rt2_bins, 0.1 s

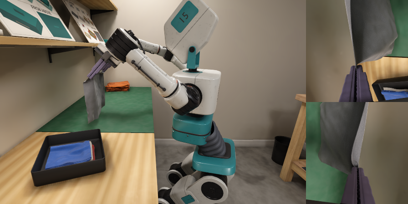R 658 -41 298, 59 37 -72, 66 29 69, 2. L 551 198 299, 62 28 -73, -67 -29 -68, 2. Base. Camera -77 876 443, 36 -88 -31, -92 -39 2

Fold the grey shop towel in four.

0 127 127 125 128 129 128 255 126 127 126 127 128 128 255 128 128 128
